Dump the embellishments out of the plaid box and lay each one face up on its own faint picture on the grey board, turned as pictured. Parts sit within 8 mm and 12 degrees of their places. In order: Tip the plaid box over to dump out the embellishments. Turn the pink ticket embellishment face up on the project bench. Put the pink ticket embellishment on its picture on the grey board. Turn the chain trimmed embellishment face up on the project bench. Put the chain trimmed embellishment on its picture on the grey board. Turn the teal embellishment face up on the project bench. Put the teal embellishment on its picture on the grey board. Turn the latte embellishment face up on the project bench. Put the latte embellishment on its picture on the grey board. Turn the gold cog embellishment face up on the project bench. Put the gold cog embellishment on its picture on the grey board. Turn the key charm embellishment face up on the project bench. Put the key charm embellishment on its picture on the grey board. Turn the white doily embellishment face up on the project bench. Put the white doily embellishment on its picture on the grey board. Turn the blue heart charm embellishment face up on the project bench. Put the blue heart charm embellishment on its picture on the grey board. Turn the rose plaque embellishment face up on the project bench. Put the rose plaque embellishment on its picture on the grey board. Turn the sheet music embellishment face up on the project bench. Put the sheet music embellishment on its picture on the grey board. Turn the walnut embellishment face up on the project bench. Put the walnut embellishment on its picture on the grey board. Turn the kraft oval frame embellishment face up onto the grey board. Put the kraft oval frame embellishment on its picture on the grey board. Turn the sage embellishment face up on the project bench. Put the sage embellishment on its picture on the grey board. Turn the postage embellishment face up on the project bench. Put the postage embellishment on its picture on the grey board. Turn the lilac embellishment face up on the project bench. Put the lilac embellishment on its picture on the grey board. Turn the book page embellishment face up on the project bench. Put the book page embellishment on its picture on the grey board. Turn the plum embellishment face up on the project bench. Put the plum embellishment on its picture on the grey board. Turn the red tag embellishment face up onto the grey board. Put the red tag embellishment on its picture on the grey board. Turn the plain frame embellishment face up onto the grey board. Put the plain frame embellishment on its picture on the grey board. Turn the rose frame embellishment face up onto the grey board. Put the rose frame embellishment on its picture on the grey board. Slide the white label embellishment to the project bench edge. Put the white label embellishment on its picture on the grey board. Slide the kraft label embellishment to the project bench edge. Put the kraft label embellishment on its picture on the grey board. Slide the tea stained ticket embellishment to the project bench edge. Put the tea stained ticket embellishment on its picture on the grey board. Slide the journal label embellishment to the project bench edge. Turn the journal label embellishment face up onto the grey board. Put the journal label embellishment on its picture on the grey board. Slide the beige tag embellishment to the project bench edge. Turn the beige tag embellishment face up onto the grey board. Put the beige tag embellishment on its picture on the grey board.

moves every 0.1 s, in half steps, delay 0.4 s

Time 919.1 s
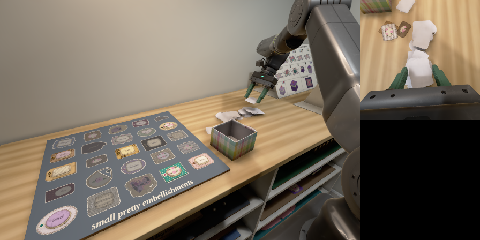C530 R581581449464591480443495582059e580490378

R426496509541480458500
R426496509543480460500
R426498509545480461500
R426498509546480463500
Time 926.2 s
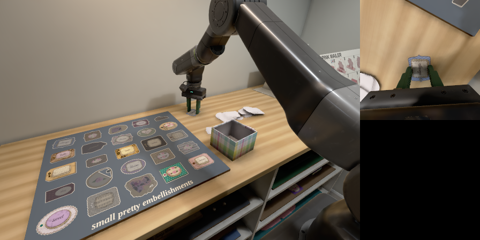C530 R514600449500600500415500553038e533494372

R499472498
R499474498
R501484498
hold
hold
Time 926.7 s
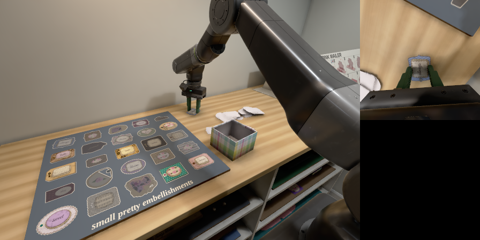C530 R514598449500600500415500553038e533493371

R500490500
R500484500
R499486498
hold
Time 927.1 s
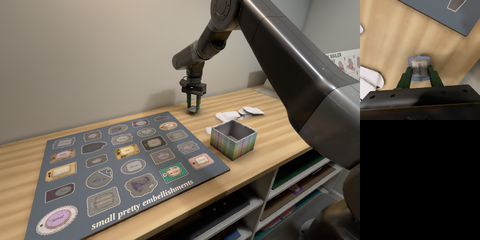C530 R514594449500600499415500553038e533491370

hold
hold
B500504500
B500515500
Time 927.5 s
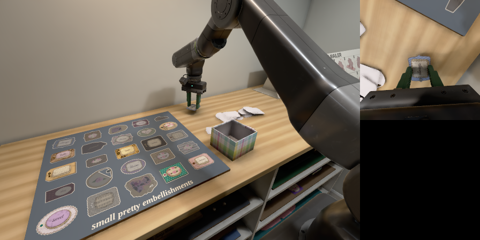C530 R514592449500600500415500553038e533490370

B499529500
B499542500
B499552500
B499557500
B499556500
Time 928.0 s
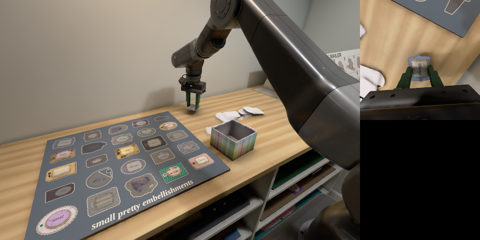C530 R513592448500600499415500553038e531490368

B499552499
B499543499
B499531500
B499516501
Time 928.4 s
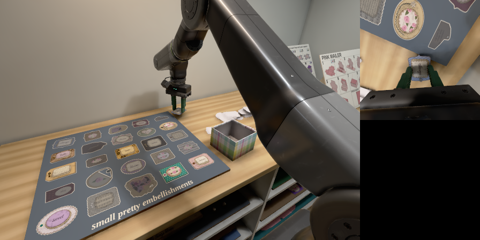C530 R490592435500600500415500553038e507490354

hold
hold
hold
hold
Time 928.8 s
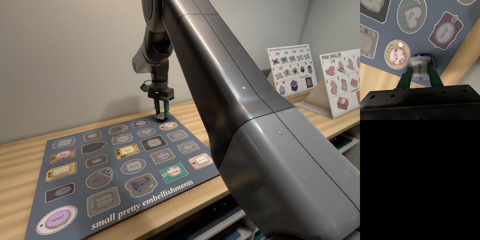C530 R475592426501600500415501553038e494490347

hold
hold
hold
R492488494500510500500
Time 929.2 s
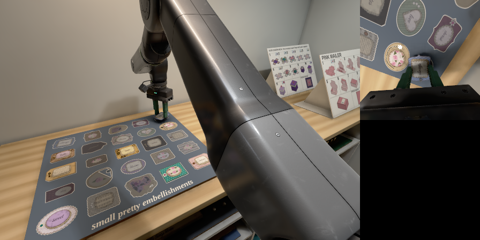C530 R476592427500600499415500553038e495490347

R482476488500522500500
R461474479500548500500
R440480470500572500500
R429486465500586500500
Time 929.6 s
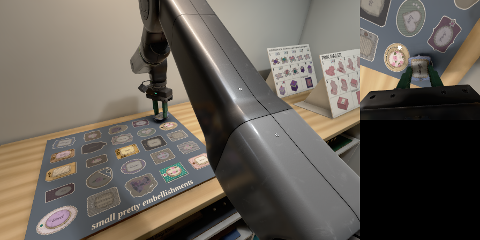C530 R475592426500600499416501554038e495490347

R424492462500594500500
R423496460500596500500
R423498460500596500500
R423498460500596500500
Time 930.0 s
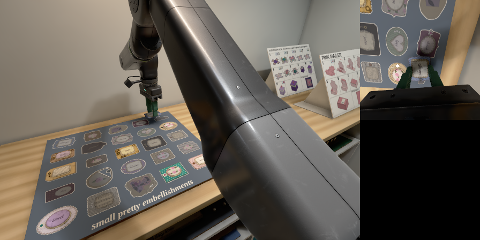C530 R465587422500600499446501584038e491487343

R423500460500596500500
R424500462500598500500
R424500462500598500500
R423500460500596500500
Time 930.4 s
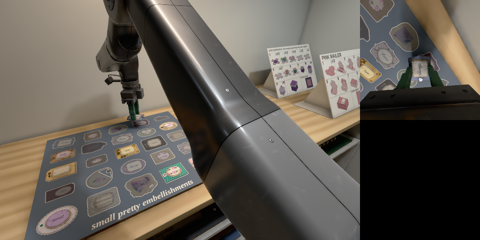C530 R448587413500600500516500599038e483487338

R423498460500596500500
R424498462501596502500
R424500462501596502500
R424500462500596500500
